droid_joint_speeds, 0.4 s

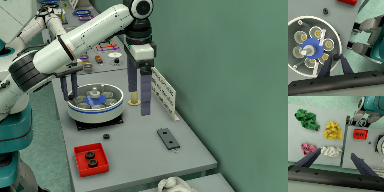R joints 145 43 -126 57 -61 115 -172, 462 -423 404, 0 0 -100, 0 100 0, 128. L joints 111 53 -102 137 -78 84 18, 302 183 121, 0 0 -100, -90 -44 0, 35. Torso joints 363. Camera 246 -1251 866, 24 85 -47, 96 -27 0

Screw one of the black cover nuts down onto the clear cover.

[0.00, -0.01, 0.00, -0.01, 0.00, 0.01, -0.01, 0.00, 0.12, -0.03, -0.13, -0.01, 0.05, -0.07, 2.06, 0.73, -0.003]
